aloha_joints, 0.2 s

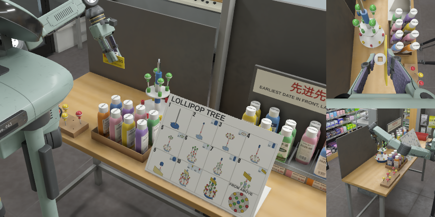R joints -63 111 76 76 43 97 68, 739 81 282, -1 -50 -86, -100 5 -1, 27. Torso joints 619. Base. Camera -383 -745 946, 74 39 -55, 49 -87 4
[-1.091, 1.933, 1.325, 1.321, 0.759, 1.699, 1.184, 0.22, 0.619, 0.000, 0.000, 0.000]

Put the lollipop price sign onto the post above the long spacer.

[-0.990, 1.981, 1.322, 1.265, 0.740, 1.691, 1.117, 0.16, 0.620, 0.000, 0.000, 0.000]
